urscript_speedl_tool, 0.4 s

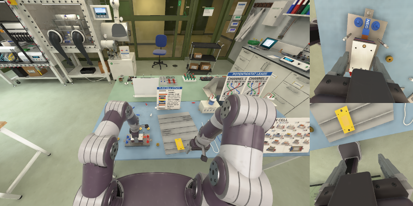R 258 682 266, 0 100 1, 100 0 1, 94. L -148 802 430, 0 100 0, -2 -1 100, 70. Base. Camera 868, 0 69 72, 100 0 0

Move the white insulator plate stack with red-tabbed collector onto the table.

speedl(in_tool([0.000, 0.000, 0.000, 0.00, 0.00, 0.00]), a=5) # right
rq_move(0) # right
speedl(in_tool([0.002, 0.000, 0.000, 0.00, 0.00, 0.00]), a=5) # left
rq_move(119) # left
set_base([0.000, 0.000, 0.000])
